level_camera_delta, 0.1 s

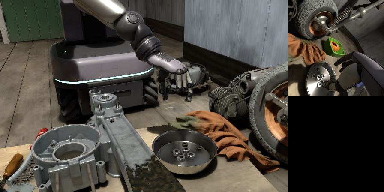R 70 243 561, 10 99 -10, 86 -13 -50, 32, tips 13 9 104, 13 70 105, 6 37 61, -9 34 54. Camera 465, -1 39 92, 100 4 0

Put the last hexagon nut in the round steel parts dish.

R486469514501500500501t500499500i500501500m500500501r500500501
